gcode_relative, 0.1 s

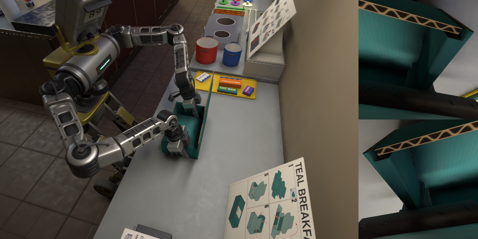R 517 -182 20, 35 1 -94, -2 100 0, 10. L 513 53 21, 35 1 -94, -2 100 0, 9. Base. Camera 616 -636 753, -18 64 -74, 96 27 0

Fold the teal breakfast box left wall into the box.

T1 G91 G1 X0.6 Y-0.1 Z-0.5 A-0.1 B0.2 C0.0 S35.5
T2 G91 G1 X0.6 Y0.0 Z-0.5 A0.0 B0.2 C0.0 S49.5
